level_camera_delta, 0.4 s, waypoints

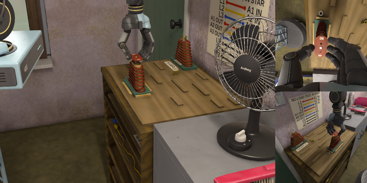R -12 471 1389, 0 100 -1, 95 0 32, 40, tips 0 -33 176, 30 29 178, 0 30 178, -30 28 178. Camera 642, -1 42 91, 100 1 0

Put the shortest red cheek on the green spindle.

R500511500500500500485t500504499i500498500m500497499r500498499
